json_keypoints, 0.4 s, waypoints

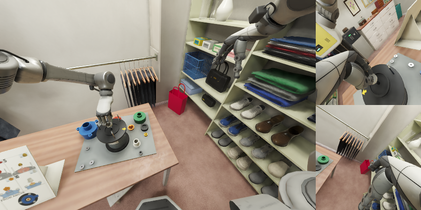R 499 -324 527, 0 0 -100, 100 0 0, 104, tips 9 -10 133, 25 112 135, 7 113 135, -11 113 131. L 544 218 228, -5 0 -100, 99 -9 -5, 7, tips 17 -40 133, 25 -63 134, 7 -63 134, -11 -44 71. Base. Camera 138 -12 699, 73 -10 -68, -13 -99 0
{"right": {"points": [499.7, -324.3, 647.4, 437.6, -324.1, 527.6, 561.3, -324.1, 527.3], "thumb": [8.8, -10.0, 133.1], "index": [24.9, 112.2, 134.9], "middle": [6.5, 112.7, 135.3], "ring": [-11.4, 113.1, 131.3]}, "left": {"points": [550.4, 217.1, 348.3, 557.1, 216.5, 227.7, 530.6, 219.0, 229.2], "thumb": [16.9, -40.0, 133.1], "index": [25.1, -62.6, 134.4], "middle": [6.8, -63.3, 134.3], "ring": [-10.8, -43.9, 71.0]}, "base": [0.0, 0.0, 0.000]}

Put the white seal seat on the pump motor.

{"right": {"points": [499.3, -324.0, 647.6, 437.3, -323.9, 527.7, 561.0, -323.9, 527.5]}, "left": {"points": [550.1, 217.4, 336.3, 559.9, 216.5, 215.6, 527.2, 219.5, 217.4], "thumb": [16.1, -36.2, 134.3], "index": [25.8, -65.4, 135.8], "middle": [6.7, -64.8, 135.8]}, "base": [-0.1, -0.1, 0.000]}
